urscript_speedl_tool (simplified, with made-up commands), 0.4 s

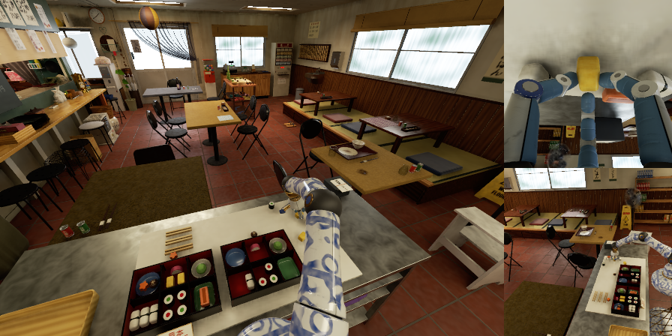R 258 754 721, 35 91 20, -2 -21 98, 23, tips 0 -21 147, 18 12 147, -14 8 145. Base. Camera 1597, 0 55 84, 100 0 0

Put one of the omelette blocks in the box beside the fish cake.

speedl(in_tool([-0.019, 0.003, -0.102, -0.02, 0.02, -0.11]), a=5)
rq_move(240)
set_thumb([0.000, 0.000, 0.000])
set_index([0.000, 0.000, 0.000])
set_middle([0.000, 0.000, 0.000])
set_base([0.000, 0.000, 0.000])
